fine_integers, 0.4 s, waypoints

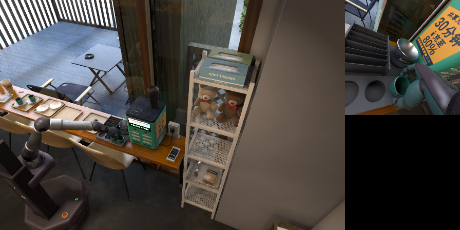R 480 -450 57, 0 0 -100, 85 -53 0, 63, tips 15 8 125, 24 86 126, 6 85 126, -10 40 65, -22 40 57. Base. Camera -502 -1362 1474, 68 26 -68, 36 -93 0
47999,-44991,5736,27493,15181,44,6293,1495,766,12451,2376,8570,12591,639,8547,12566,-981,4049,6475,-2208,3989,5736,0,0,0

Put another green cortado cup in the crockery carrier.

48058,-44966,7633,27493,15181,43,6273,1520,693,12451,2380,8546,12591,635,8639,12566,-985,4052,6560,-2144,3890,5936,-11,-6,0
